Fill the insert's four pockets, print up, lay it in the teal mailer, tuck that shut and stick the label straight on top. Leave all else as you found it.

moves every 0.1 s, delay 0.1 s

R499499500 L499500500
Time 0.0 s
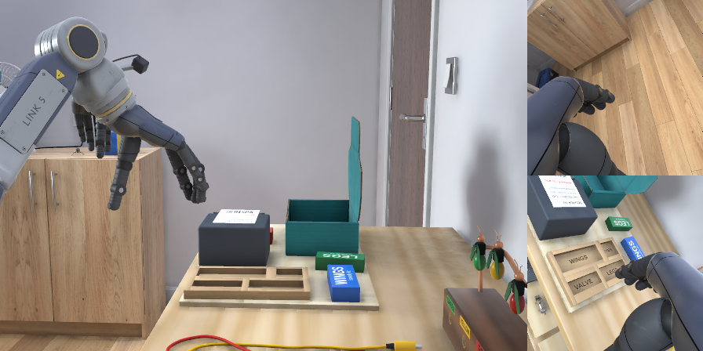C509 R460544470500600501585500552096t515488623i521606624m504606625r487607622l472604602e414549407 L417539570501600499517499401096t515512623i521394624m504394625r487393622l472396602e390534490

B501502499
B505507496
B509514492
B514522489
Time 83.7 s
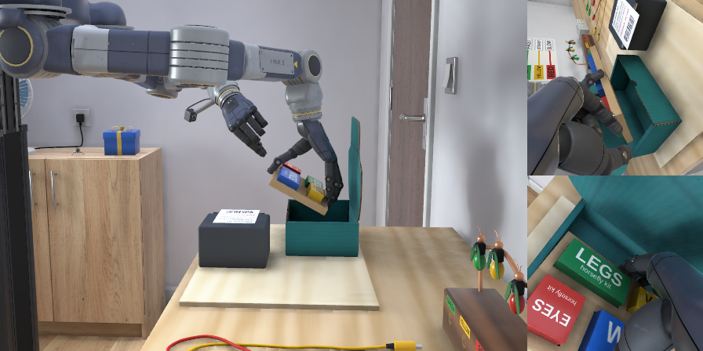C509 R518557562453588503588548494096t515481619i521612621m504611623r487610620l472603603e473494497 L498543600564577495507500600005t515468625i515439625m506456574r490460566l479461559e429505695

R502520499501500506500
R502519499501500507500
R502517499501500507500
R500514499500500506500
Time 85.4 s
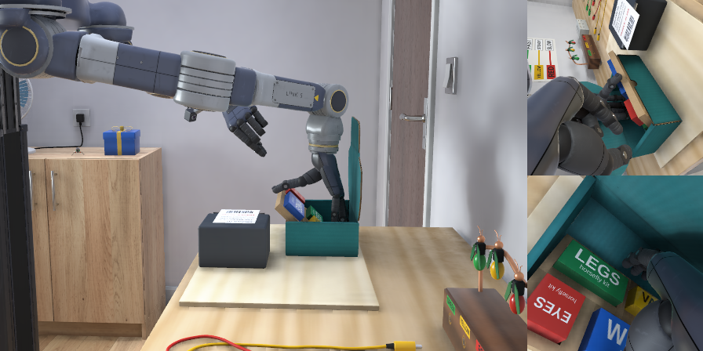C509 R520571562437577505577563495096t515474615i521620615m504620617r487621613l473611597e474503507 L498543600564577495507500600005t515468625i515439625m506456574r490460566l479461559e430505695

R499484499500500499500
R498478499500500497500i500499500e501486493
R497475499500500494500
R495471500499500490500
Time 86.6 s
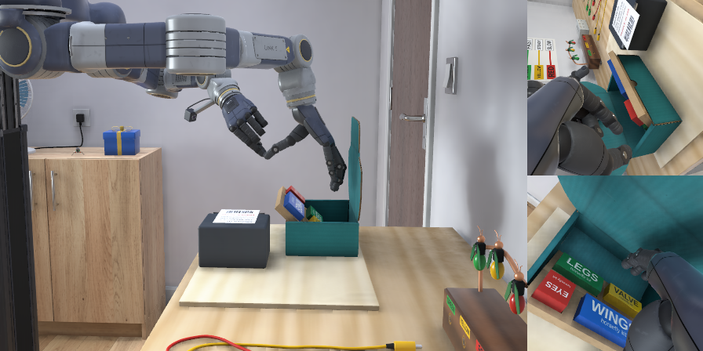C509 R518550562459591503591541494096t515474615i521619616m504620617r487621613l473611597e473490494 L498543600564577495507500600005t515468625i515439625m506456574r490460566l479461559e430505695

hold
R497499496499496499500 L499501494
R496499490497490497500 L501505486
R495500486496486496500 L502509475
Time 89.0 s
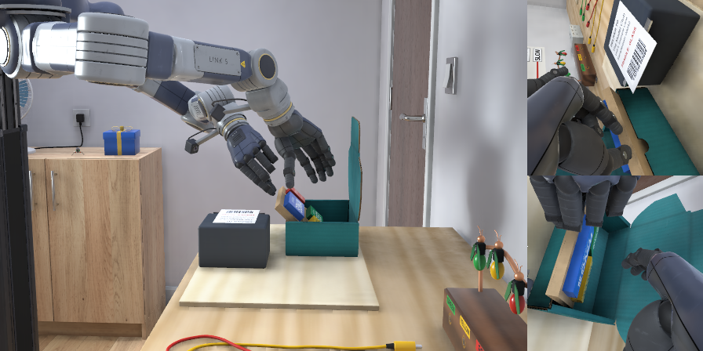C509 R519551534535592480535507593096t515474615i521619616m504620617r487621613l473612597e446494459 L503558562564577496507499600005t515468625i515439625m506456574r490460566l479461559e459525665

R504500484502483494500
R505501483503483495500
R506501482503485495500
R505500486502489496500
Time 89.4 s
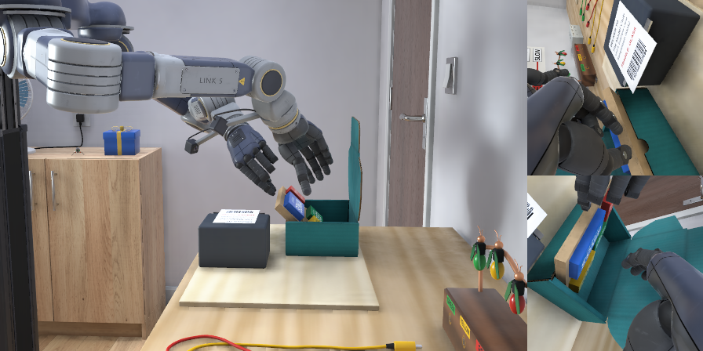C509 R522551528544589493514501599096t515474615i521619616m504620617r487621613l473612596e440501456 L503558562564577496507499600005t515468625i515439625m506456574r490460566l479461559e459525665

hold
hold
hold
hold
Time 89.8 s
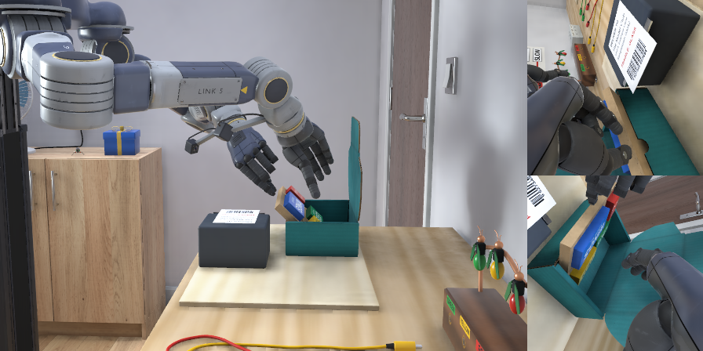C509 R523551525547588497508499600096t515474615i521619616m504620617r487621613l473612596e438505455 L503558562564577496507499600005t515468625i515439625m506456574r490460566l479461559e459525665

Rl499503497
L500499501
hold
hold
hold
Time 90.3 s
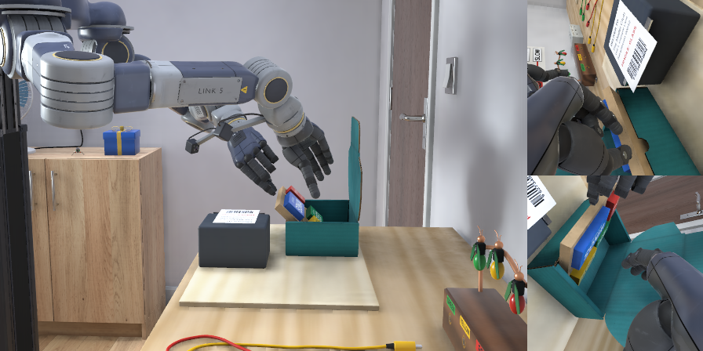C509 R523551526547588497508500600096t515474615i521619616m504620617r487621613l473612596e438505455 L503558562564577496507499600005t515468625i515439625m506456574r490460566l479461559e459525666

Rt500501500m500499500
Rt500503503i498496503m500483503r500491503l499503498
Rt502507505i496491506m500446493r500458504l500481509
Rt501511507i495488507m501432471r502427479l504444505
Rt501511505i496490505m502449458r503435453l507429477
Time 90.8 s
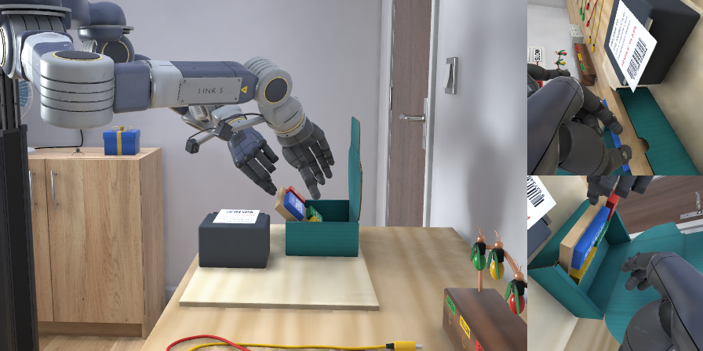C509 R523551526547588497508500600094t517480620i517612621m504566608r486573614l473587606e438505455 L503558562564577496507499600005t515468625i515439625m506456574r490460566l479461559e459525666

Rt499507503m502478466l506452455
Rl504484462
Rl501499486
Rt499501500r500500495l500500495
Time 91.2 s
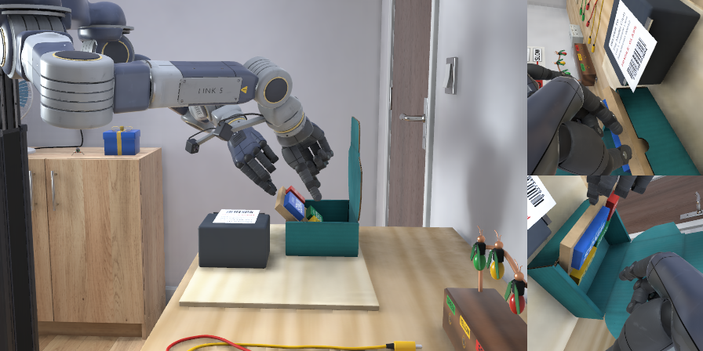C509 R523551526547588497508500600073t516487623i515606624m506544575r490540571l479539563e438505455 L503558562564577496507499600005t515468625i515439625m506456574r490460566l479461559e459525666

Rt499512502i500492502 L501501501
Rt500513502i500488502 L506504501500501500500
Rt500513501i500488501 L508506501
Ri500489500 L506507500
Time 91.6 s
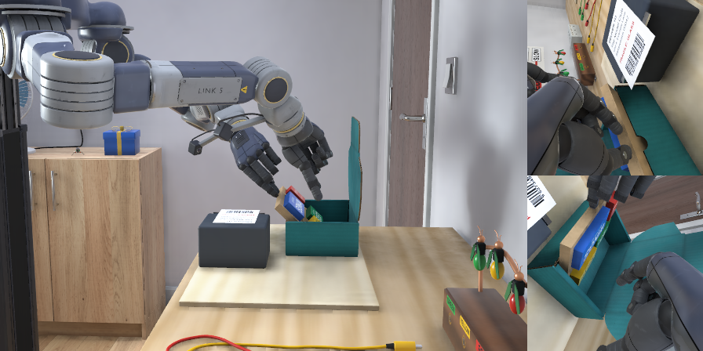C509 R523551526547588497508500600054t515500625i515594626m506544575r490540567l479539560e438505455 L505559562564577495508499600005t515468625i515439625m506456574r490460566l479461559e459525666

Rt500504500i500489500 L504507500
Rt500505500i500489500 L504507500
Rt500508500i500489500 L505507500
Rt500509500i500489500 L505506500
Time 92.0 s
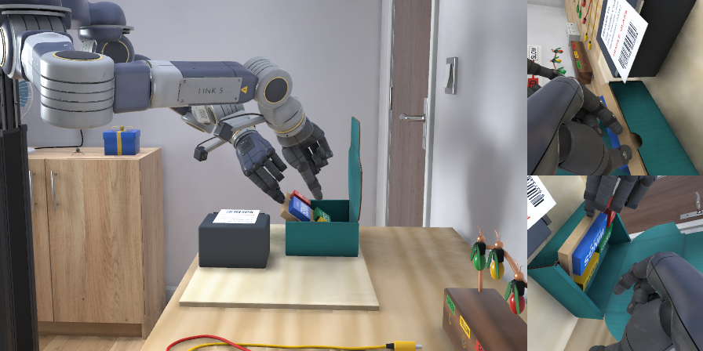C509 R523551526547588497508500600042t515506625i515581626m506544575r490540567l479539560e438505455 L507563562564577496508499600005t515468625i515439625m506456574r490460566l479461559e459525665

Rt500509500i500488500 L506505500
Rt500509500i500488500 L506505500
Rt500509500i500494500 L507503499
Rt500510500i500496500 L508499499e506493498
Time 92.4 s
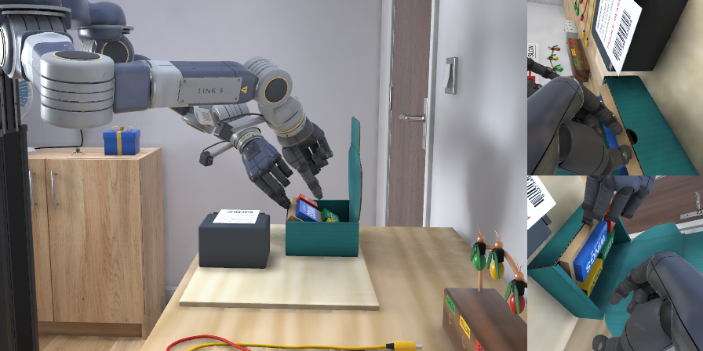C509 R523551526547588497508500600023t515518625i515567626m506544575r490540567l479539560e438505455 L510565562564577496508499600005t515468625i515439625m506456574r490460566l479461559e460526664

R499502503t500505499i500497499 L511496499499499502500e509489497
R500508507500499500500t500507498i501490497m500500499r500501498l500501499 L516495498500497506500e513487493
R500514512t500504500i499500500m499500500r500500499l500501500e508504505 L521494497500495509500e518483487
R500520516t500505499i500497499e510504507 L525494496500493512500
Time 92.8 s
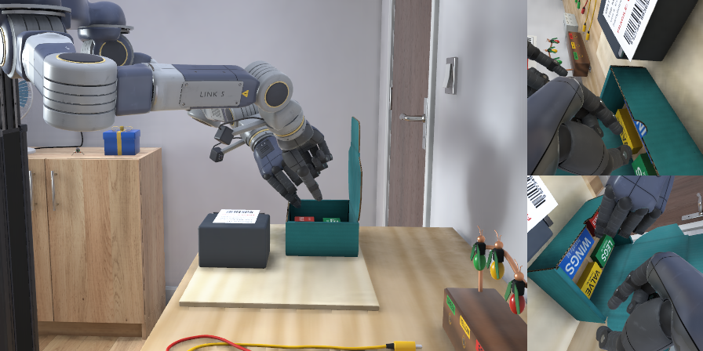C509 R523553528547588497507499600010t515527624i516560624m506544574r490540566l478539559e439506456 L517564561559581497505500600005t515468625i515439625m506456574r490460566l479461559e464522662

R500521517t501511497i502491497m500500497r500500498l501500498e510509509 L525494496500493514500
R500516514t500501501i500503501m501500500r500500501l501500500e508509508 L523494496500494513500
R499512509t500501500i500501500m501500500r500500501 L516495497500495509500
R499510504t499497502i498506502m500500502
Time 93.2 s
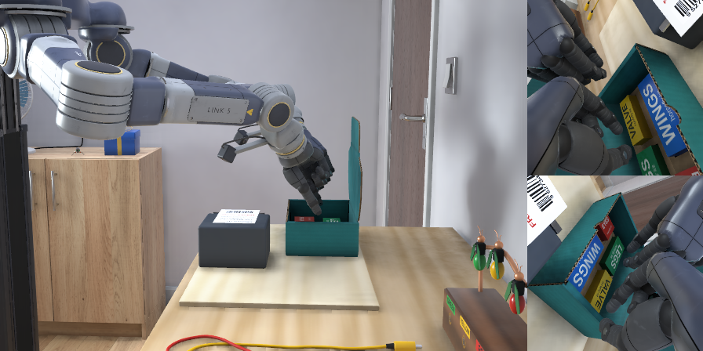C509 R524562534547588497507500600004t516532624i516559624m507544573r490540565l479539559e442509459 L527562559542591503495500600005t515468625i515439625m506456574r490460566l479461559e472514655

R498510502t500503499i500497499m499500500 L500498500
R498511501t501510497i501491497m500500497r500500497l500500498
R499511500t500499501i500502501m500500501r500501500l500499500
R500510500499500500500i499506502m500500501r500500501
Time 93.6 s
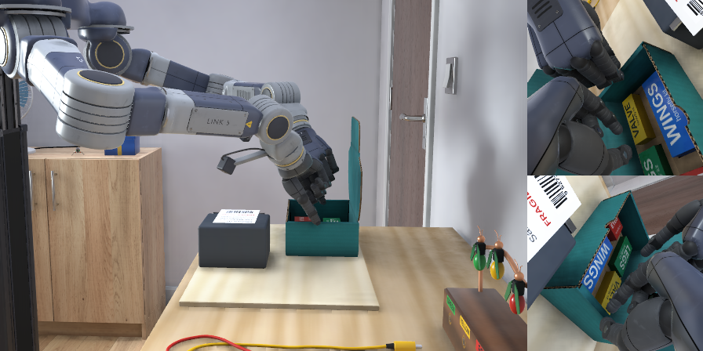C509 R523567534547588497507500600000t516537622i517555623m506544572r490540564l479539558e442512460 L528562559541591503494499600005t515468625i515439625m506456574r490460566l479461559e473513653

R499509500i499508502
Rt500498500i500503501l500500501
Ri500501500
Rt500507500i500496500
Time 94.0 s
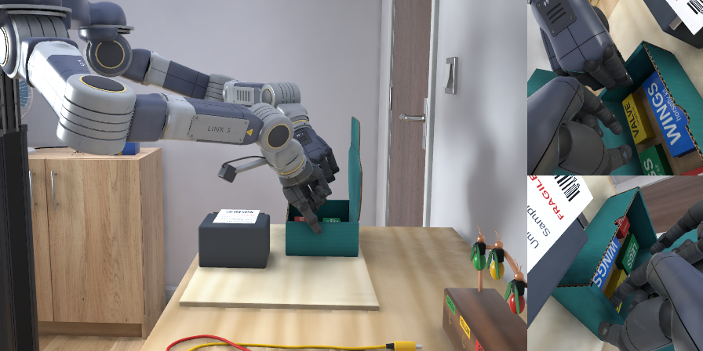C509 R524570534547588497507500600007t515531625i516563626m506544574r490540566l479539560e442514461 L528562559541591503494499600005t515468625i515439625m506456574r490460566l479461559e473513653

Rt500506500i500495500
Rt500506500i500495500
Rt500501500i501495500
Rt500502499i500498499
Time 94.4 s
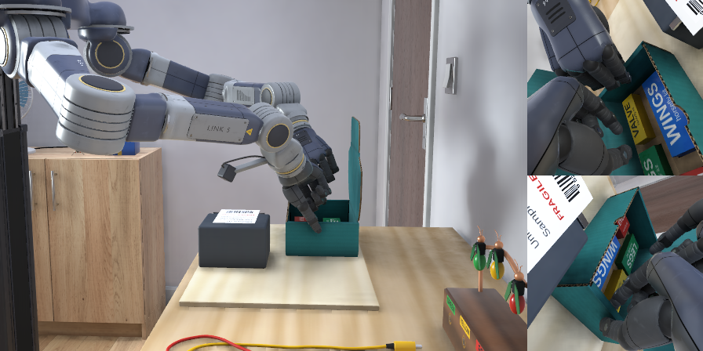C509 R524570534547588497507500600000t515536625i516558626m506544574r490540566l479539560e442513461 L528562559541591503494499600005t515468625i515439625m506456574r490460566l479461559e473513653

Rt501513495i502488495m500500499r500500498l500501499
Rt503524490i504478490m500500497r500500497l501500497
Rt504531485i506471485r500500497l501500497
R499499501t503530486m500500497r500500497l501500497
Rm500500497r500500497l501500497
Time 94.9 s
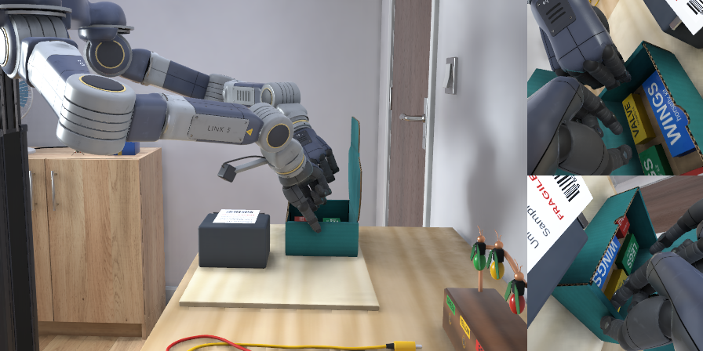C509 R524570534547588497507500600000t516538624i516556625m506544571r490540563l479539557e442514461 L528562559541591503494499600005t515468625i515439625m506456574r490460566l479461559e473513653

R499500501m500500497r500500497
Rm500500497r500500497l500500498
hold
Rm500500497r500501497l500501498
hold
Rm500500497
Rm500500497r499501499l500501499
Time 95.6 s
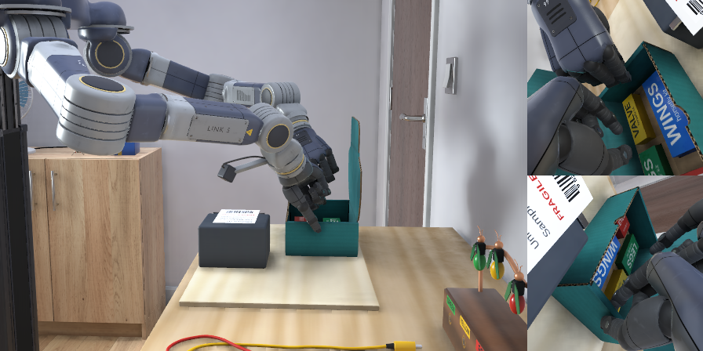C509 R524570534547588497507500600000t515538624i516556625m506544566r491541557l479540552e442514461 L528562559541591503494499600005t515468625i515439625m506456574r490460566l479461559e473513653

L499501501
L499510500
Rm500501499r500502499l500501499 L499519500499499500500
L499524500
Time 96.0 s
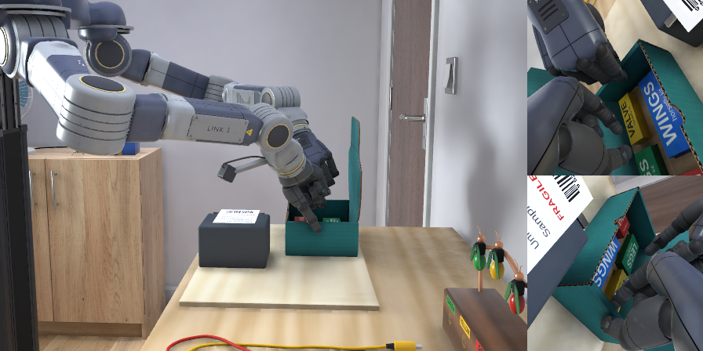C509 R524570534547588497507500600000t515538624i516556625m506544563r490541557l479541552e442514461 L528565559541591503493500600005t515468625i515439625m506456574r490460566l479461559e473514653

L499524501
L499521500
L499515500
L500508500
